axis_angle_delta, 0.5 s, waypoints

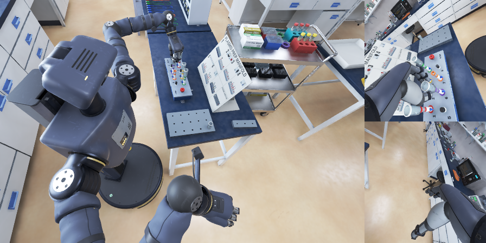R 484 -201 1109, 0 0 -100, 100 0 0, 96, tips 15 -12 123, 21 106 124, 4 106 125, -13 107 122, -28 104 102. L 208 594 965, 0 0 -100, -69 72 0, 22, tips 15 -28 125, 24 -65 125, 7 -66 125, -10 -42 56, -22 -42 51. Base. Camera 349 -263 1663, -1 51 -86, 98 17 9

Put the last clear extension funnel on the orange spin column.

right position: 0.0 0.0 0.0
left position: 1.3 -1.8 5.0; gripper: 3.7; thumb: 0.0 0.7 0.0; index: 0.0 -0.8 0.0; middle: 0.0 -0.8 0.0; ring: 0.0 0.1 0.6; little: 0.1 0.2 0.5
base: 0.0 0.0 -0.1
